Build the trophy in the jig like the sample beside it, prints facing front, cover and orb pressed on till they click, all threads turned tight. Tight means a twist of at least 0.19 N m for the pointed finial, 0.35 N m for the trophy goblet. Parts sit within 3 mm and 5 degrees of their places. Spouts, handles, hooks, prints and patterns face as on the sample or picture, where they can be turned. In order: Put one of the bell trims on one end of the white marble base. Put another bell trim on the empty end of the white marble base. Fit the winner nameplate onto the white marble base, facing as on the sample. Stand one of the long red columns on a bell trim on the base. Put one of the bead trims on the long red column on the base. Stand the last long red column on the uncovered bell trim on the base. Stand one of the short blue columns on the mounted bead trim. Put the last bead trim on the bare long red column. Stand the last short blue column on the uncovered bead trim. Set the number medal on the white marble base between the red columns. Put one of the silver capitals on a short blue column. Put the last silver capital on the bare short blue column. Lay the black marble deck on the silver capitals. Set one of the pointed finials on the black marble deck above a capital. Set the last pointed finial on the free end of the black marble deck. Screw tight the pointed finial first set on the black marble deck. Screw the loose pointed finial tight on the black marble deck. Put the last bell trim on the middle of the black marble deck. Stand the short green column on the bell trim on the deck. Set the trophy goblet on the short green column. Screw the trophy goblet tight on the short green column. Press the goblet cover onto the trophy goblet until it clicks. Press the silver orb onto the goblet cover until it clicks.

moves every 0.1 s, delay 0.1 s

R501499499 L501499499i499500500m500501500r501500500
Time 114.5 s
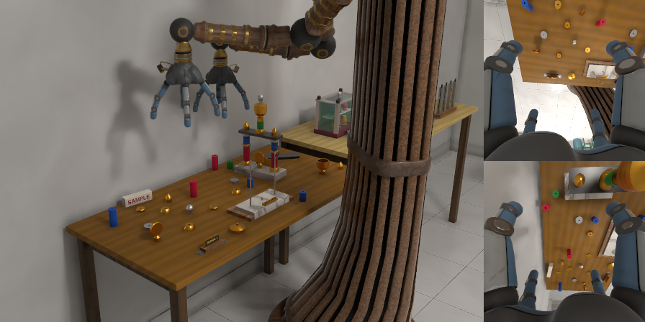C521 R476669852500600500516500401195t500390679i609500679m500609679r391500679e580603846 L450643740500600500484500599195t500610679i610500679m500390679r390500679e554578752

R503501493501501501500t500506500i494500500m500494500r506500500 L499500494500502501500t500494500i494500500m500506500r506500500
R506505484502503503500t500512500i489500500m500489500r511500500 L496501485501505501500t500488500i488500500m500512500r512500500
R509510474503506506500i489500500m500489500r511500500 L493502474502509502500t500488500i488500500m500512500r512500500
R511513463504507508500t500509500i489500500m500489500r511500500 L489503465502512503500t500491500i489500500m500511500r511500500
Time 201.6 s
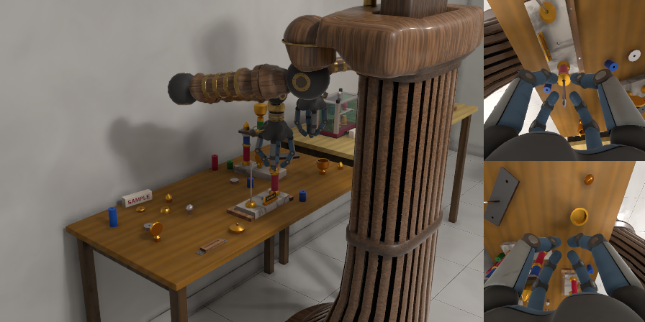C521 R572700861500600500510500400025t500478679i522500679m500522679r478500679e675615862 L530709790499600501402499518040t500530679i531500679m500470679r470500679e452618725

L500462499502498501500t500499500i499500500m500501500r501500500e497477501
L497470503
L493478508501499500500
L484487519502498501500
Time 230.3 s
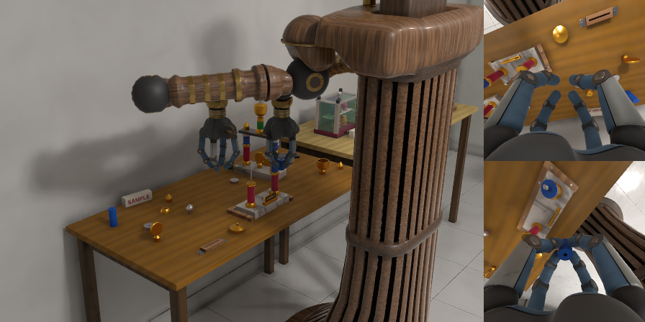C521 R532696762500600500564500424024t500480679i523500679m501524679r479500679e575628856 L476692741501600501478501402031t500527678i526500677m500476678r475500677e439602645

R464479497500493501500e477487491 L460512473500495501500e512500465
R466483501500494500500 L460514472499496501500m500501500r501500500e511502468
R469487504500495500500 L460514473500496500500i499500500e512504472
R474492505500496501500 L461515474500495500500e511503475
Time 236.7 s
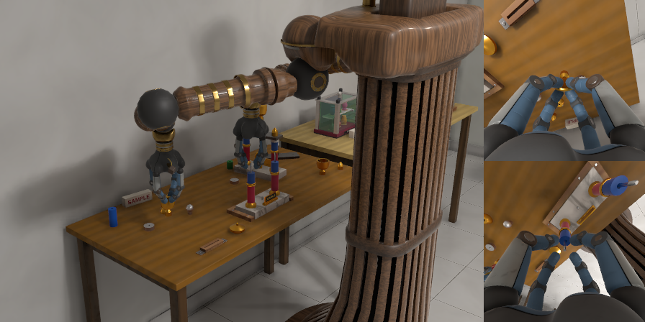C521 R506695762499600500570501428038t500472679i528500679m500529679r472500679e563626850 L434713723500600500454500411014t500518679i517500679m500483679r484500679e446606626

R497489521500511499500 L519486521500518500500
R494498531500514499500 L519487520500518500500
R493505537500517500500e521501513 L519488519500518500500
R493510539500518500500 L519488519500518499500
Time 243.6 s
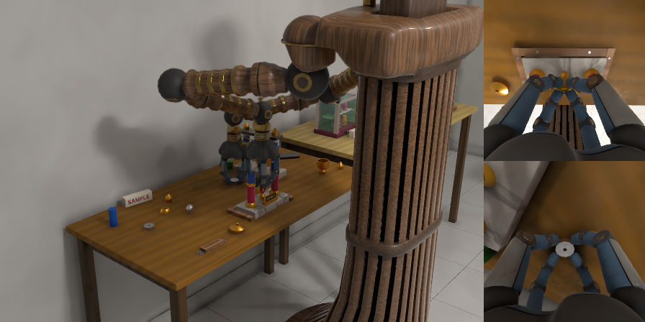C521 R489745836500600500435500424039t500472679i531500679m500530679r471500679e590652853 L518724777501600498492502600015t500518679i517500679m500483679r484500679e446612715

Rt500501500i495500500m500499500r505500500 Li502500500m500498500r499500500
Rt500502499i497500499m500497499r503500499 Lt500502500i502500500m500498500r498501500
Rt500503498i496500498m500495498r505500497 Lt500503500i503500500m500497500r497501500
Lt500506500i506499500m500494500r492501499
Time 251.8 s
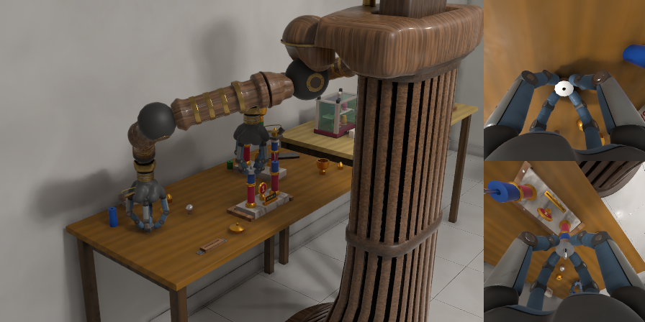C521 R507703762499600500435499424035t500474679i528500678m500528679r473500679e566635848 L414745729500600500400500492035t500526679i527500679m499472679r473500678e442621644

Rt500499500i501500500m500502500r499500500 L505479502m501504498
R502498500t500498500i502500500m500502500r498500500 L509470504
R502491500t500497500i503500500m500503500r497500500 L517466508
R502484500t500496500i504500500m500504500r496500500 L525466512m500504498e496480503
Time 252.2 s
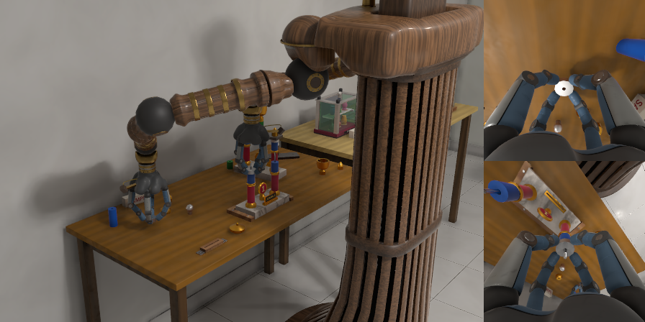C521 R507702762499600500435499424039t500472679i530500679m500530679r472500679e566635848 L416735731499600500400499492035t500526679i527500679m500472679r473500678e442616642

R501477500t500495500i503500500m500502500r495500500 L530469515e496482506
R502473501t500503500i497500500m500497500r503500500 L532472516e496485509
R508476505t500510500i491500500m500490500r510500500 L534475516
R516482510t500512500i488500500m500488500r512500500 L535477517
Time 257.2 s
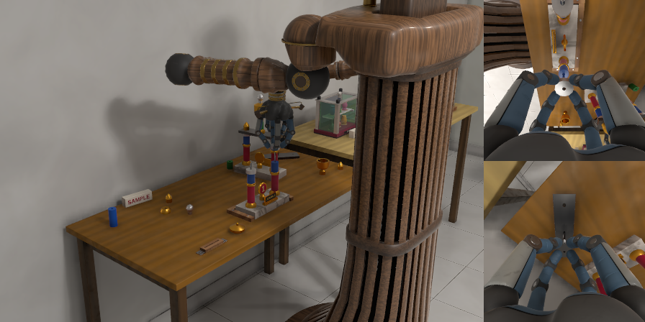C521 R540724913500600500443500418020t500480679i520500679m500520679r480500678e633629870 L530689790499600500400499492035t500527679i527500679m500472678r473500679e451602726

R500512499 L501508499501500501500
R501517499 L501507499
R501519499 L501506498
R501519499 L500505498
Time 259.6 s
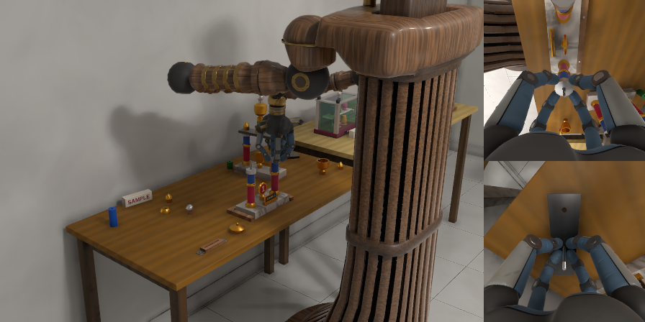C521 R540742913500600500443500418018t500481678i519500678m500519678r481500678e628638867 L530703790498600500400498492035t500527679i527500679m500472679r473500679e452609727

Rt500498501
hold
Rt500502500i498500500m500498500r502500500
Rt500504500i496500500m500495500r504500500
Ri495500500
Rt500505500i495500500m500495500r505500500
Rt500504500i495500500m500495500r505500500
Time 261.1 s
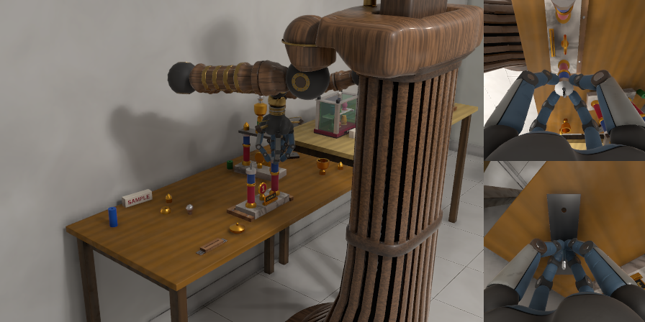C521 R540742913500600500443500418001t500489679i510500679m500509679r490500679e628637867 L530703790498600500400498492035t500527679i527500679m500472679r473500679e452609727

Rm500470477r530500477
Ri469499477
Rt500519487i473499480m500473480r527499480
Rt500515491i478499486m500479486r521499486
hold
Rt500517490i477499484m500477484r523499484
R500498499t500520487i472499480m500473480r528499480 Lt500498499i496500498m500503499r503501499
R500493499t500522485i469499477m500470477r530499477 L500500499t500499500i499500500m500501500r501500500
R501485498 L501501499t500501500i501500500m500499500r499500500
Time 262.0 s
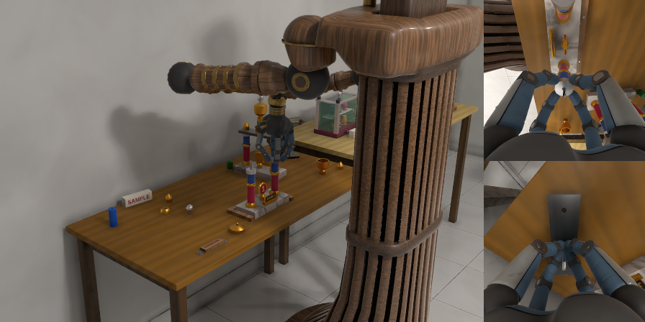C521 R540742913500600500443500418000t500490679i509500679m500509679r490500679e628637867 L530703790498600500400498492035t500527679i527500679m500472679r473500679e452609727

R504471494r530499478 L501500498t500502500i502500500r499500500
R507459488e515481506 L501497498t500502500i502500500m500497500r498500500
R510452483e520477506 L500492498t500503500i503500500m500497500r497500500
R512451479e523478504 L500486498t500505500i504500500m500495500r495500500
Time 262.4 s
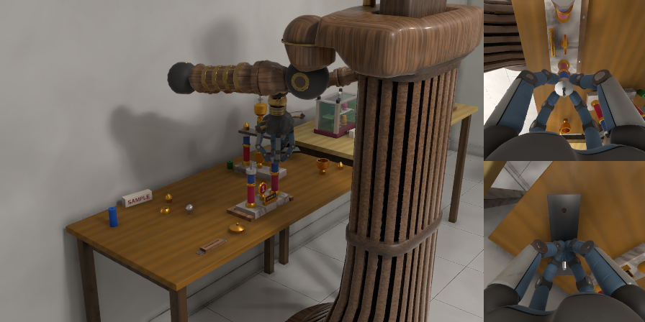C521 R541732910500600500443500418000t500490679i509500679m500509678r490500678e634632868 L531703790498600500400498492038t500528679i529500679m500471679r472500679e452609727

R514453476e522480503 L500478498500499500500m500497500
R513454474e521480502 L499473499500497500500t500498500i498500500m500502500r501500500
R513456471e519481501 L495476499500495500500t500495498i494500498m500505498r506500498
R513457470e519481500 L488481499500493500500t500498500i498500500m500501500r502500500
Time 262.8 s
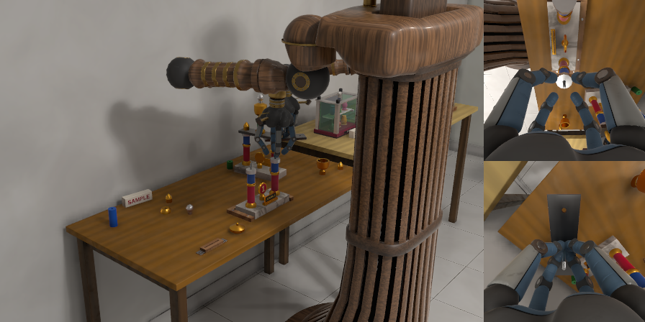C521 R547712901499600501443500418000t500490679i509500679m500509678r490500678e646623870 L530694790498600500401498490045t500532679i532500679m500467679r468500679e451604727

R512457468e516482500 L475489498500491500500t500499499i498500499m500501499r502500499
R510458466i469498477m501470478e513482500 L463496498500488500500t500498499i498500499m500503499r502500499
R510460465499498499500e513483499 L455503498500485500500t500501500i501500500m500499500r499500500
R509460464499496499500e512484499 L452506498500483500500t500499499i497500499m500502499r503500499
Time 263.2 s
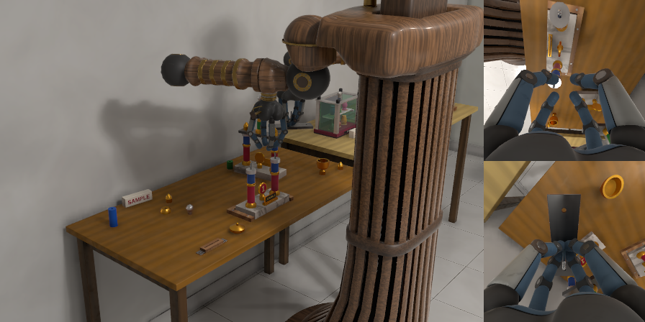C521 R553694887499600501443500418000t500490679i509500679m500509678r490500678e656614869 L520689790498600500403498476039t500529678i528500678m500470678r472500678e447601719

R508462463499495500500e507482500 L453509498500483500500t500499500
R507464461499494500500e506483500 L455510498501483500500
R506465459499493500500e503485500 L457510499501483500500m500501500
R504467457499493499500i469497477r529498479e498485502 L457511499501482500500
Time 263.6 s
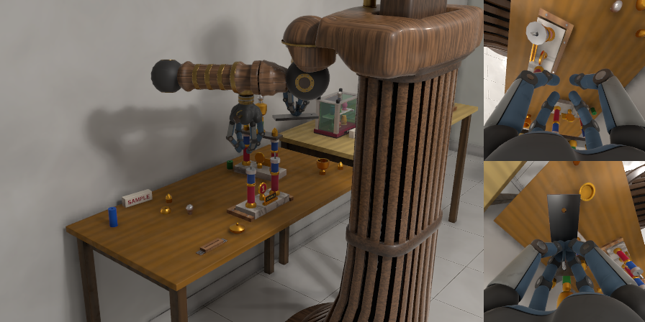C521 R557679871499600501449501414000t500490679i509500679m500509679r490500678e662607869 L499693789499600499412499452036t500527677i526500677m500472677r474500677e442603705

R502470455499492499500e494485503 L457512498500482501500m500501500e495508481
R500472454499492499500e491486504 L458512498500482501500t500502501i503500502m500498502r497500502e496506483
R497473453499492500500e486487505 L459512498501483501500t500501501i501500501m500499501r499500501e497505485
R495478451499492500500e480490506 L460515498501483500500t500499500i499500500m500501500r501500500e498510487
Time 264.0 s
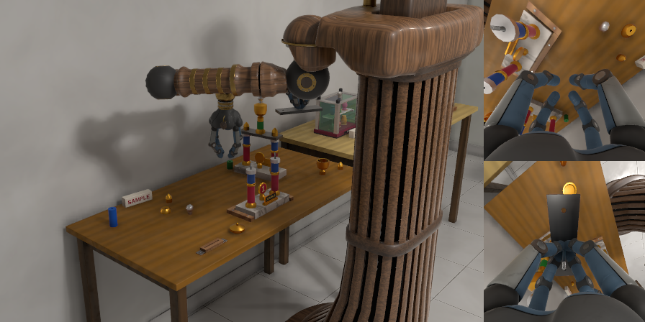C521 R558666853500600501459501409000t500490679i509500679m500509678r490500678e661600869 L480698789499600499429499430036t500527678i526500677m500472677r474500677e439606696

R492482450499492500500e473491508 L460514498500482500500t500501501i502500501m500500501r498500501e499511490
R488485450499491500500e466492509 L460514498500482500500e499510490
R485490449499491500500e459494509 L459515498501483501500e500511493
R483494449499492500500e452496509 L459517498501483501500e500511493
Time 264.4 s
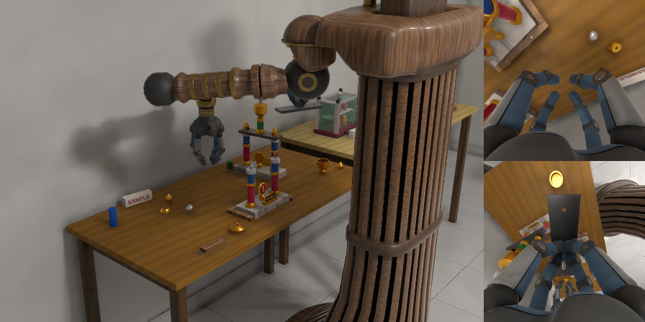C521 R556659834500600501469501405000t500490679i509500679m500509678r490500678e651595872 L465704788500600499448499415037t500528678i527500678m500471678r473500678e439610690

R480499451499492500500e448500507 L459518499501483501500
R478503452499491500500e442503504 L459520498501482501500
R476508454499491500500e440503501 L459523498500482500500
R474512456499492500500e440506498 L460525498501483500500
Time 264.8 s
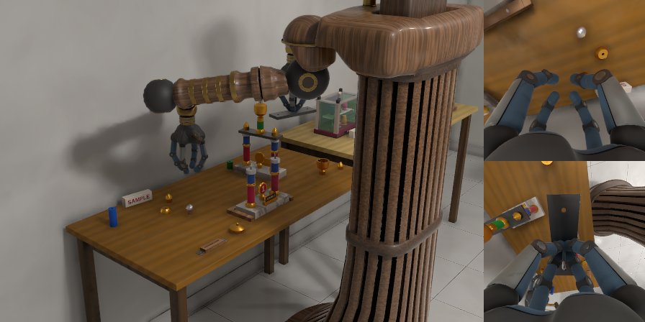C521 R547659810500600501483501401000t500490679i509500679m500509678r490500678e628594874 L444713788500600499476500403038t500529679i529500679m500471679r471500679e439615687

R473515459499492500500e440510494 L465526499501485501500
R472518461499492500500e443514491 L471526499500487501500e504510505
R472522464500493501500e447516488 L481524499501490501500e505517508
R472525467500493501500e451519486 L489520500500493501500
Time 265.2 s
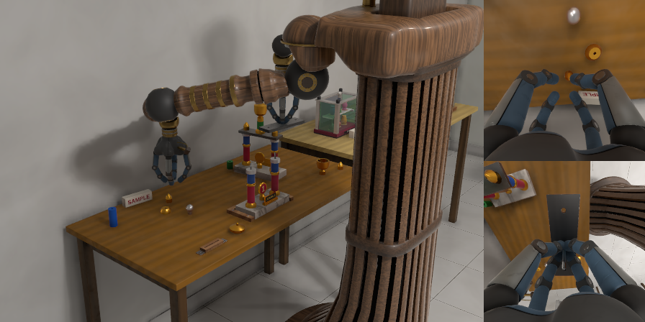C521 R535666792501600500495500400000t500490679i509500679m500509678r490500678e601597872 L428725787501600500499500400038t500529679i529500679m500471679r471500679e440621689

R473525471499494501500e458517485 L496515500500495501500
R476525476499494501500 L499509500501497501500
R481522483500495501500 L501504499
R486518488500497501500
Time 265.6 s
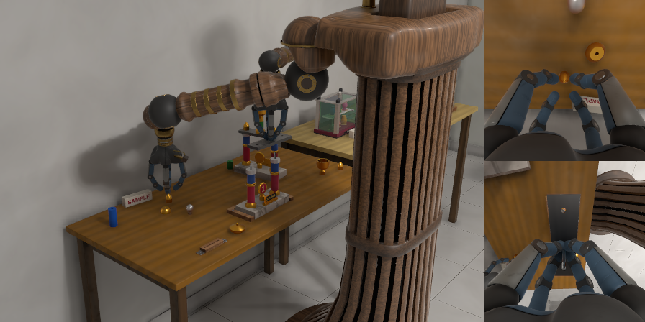C521 R523678779501600500505500400000t500490679i509500679m500509678r490500678e582605865 L424733787501600500508500400038t500529679i529500679m500471679r471500679e442627690

R492513493500498501500
R497508497
R499503499i469497476m500471478r529497479
hold
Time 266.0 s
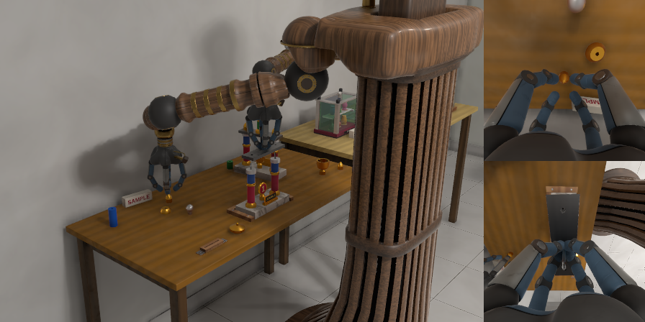C521 R519685776501600501509500400000t500490679i509500679m500509678r490500678e576609861 L424733787500600500508500400038t500529679i529500679m500471679r471500679e442627690

hold
hold
hold
R502498500 L501498500
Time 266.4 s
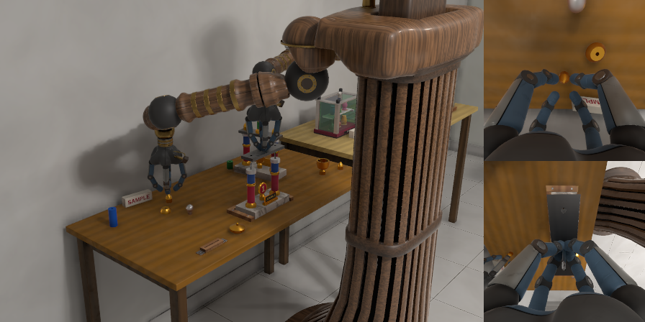C521 R519686776500600500509500400000t500490679i509499679m500509678r490499678e576609861 L424733787500600500508500400038t500529679i529500679m500471679r471500679e442627690

R503498501 L502498501
hold
hold
hold
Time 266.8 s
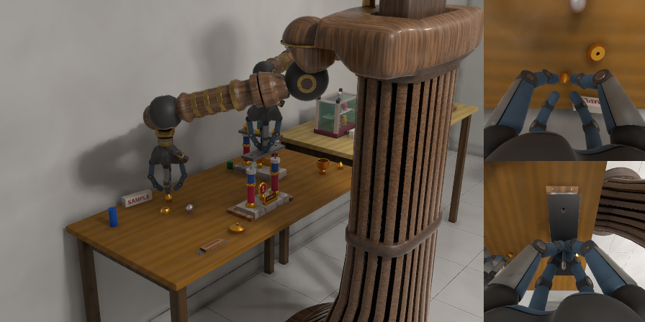C521 R519686776500600500509500400000t500490679i509499679m500509678r490499678e576609862 L425733788500600500507500400038t500529679i529500679m500471679r471500679e442627690

R500501499 L501503499
R500504499 L501507499
R500506499501501500500 L501512500
R500507500 L500515500
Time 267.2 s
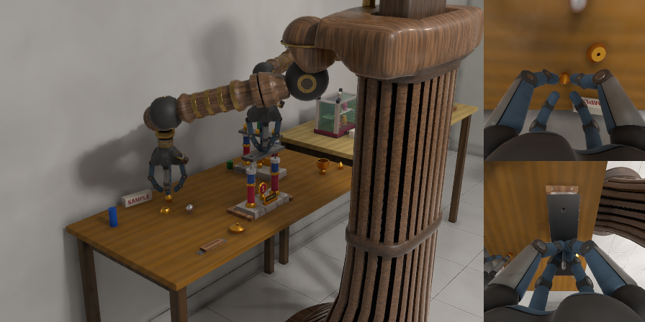C521 R519687776500600500509500400000t500490679i509499679m500509678r490499678e576610861 L425734787500600500507500400038t500529679i529500679m500471679r471500679e442628690

R501506500 L500516499
R501504499 L501516499
R501503499 L501513500e505506509
R502502500 L501508500500500501500
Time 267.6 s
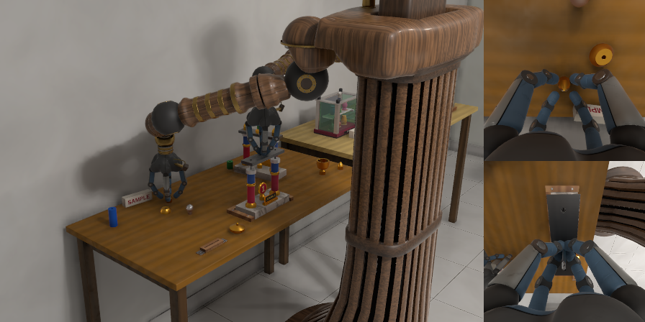C521 R518691776500600501508501400000t500490679i509499679m500509678r490499678e576612861 L424742787501600500508500400038t500529679i529500679m500471679r471500679e444633692

R502500500 L501503500
hold
hold
R501500500
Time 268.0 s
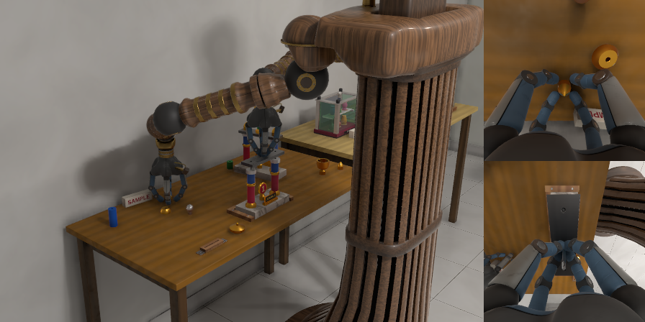C521 R519692776500600501508501400000t500490679i509499679m500509678r490499678e576612861 L424745787500600500508500400038t500529679i529500679m500471679r471500679e445633693

R501503500
R501506499
R501507499
R501506500
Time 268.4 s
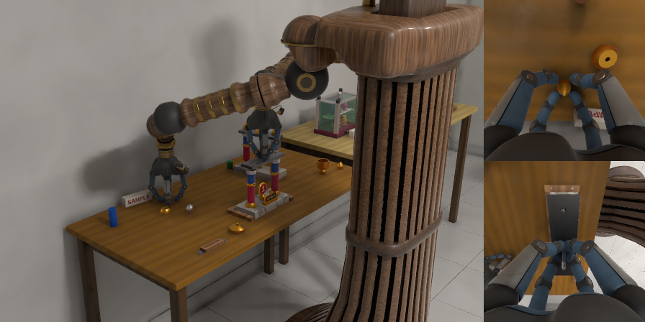C521 R519694775500600501508501400000t500490679i509499679m500509678r490499678e576614861 L424745787500600500508500400038t500529679i529500679m500471679r471500679e445633693

R501504500t500523484m500472479r528498480
R501501500
hold
hold
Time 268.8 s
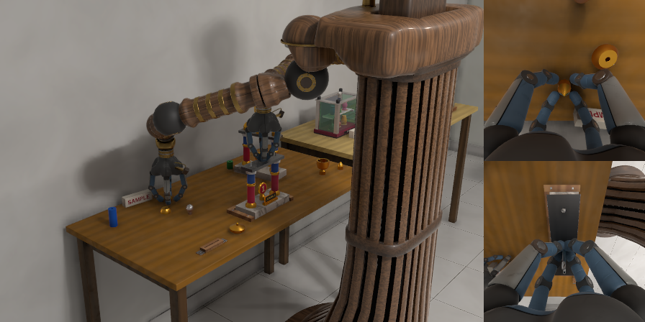C521 R518696776500600501508501400000t500490679i509499678m500509678r490499679e576615860 L424744787500600500508500400038t500529679i529500679m500471679r471500679e445633693

Lt500497500i497500500m500504500r503500500
Lt500495500i495500500m500506500r505500500
Lt500495500i495500500r505500500
Lt500495500i494500500m500506500r506500500
Lt500495500i494500500m500506500r506500500
Lt500495500i494500500m500506500r506500500
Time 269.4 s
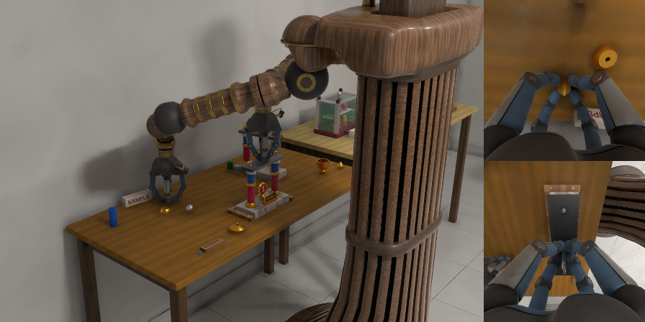C521 R518696776500600501508501400000t500490679i509499678m500509678r490499679e576615860 L424745787500600500508500400027t500524679i524500679m500476679r476500679e445633693

Li497500500r506500500
Lt500497498i495500497m500505497r504500497
Lt500496497i494500496m500507496r505500496
hold
